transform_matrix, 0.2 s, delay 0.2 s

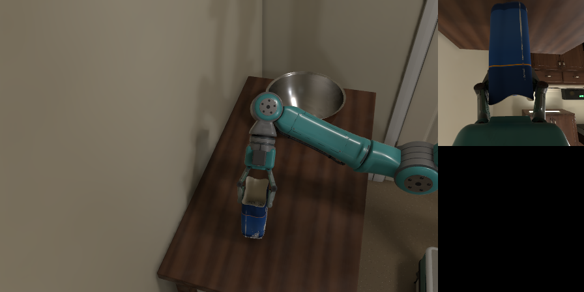R 988 162 896, -6 71 -70, -99 -12 -4, 60. Camera 822 758 1709, 27 -66 -70, -95 -31 -7
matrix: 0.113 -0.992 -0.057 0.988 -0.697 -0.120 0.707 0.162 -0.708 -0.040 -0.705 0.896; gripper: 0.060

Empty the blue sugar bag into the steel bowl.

matrix: 0.226 -0.974 0.005 1.018 -0.675 -0.153 0.722 0.067 -0.702 -0.167 -0.692 0.916; gripper: 0.050
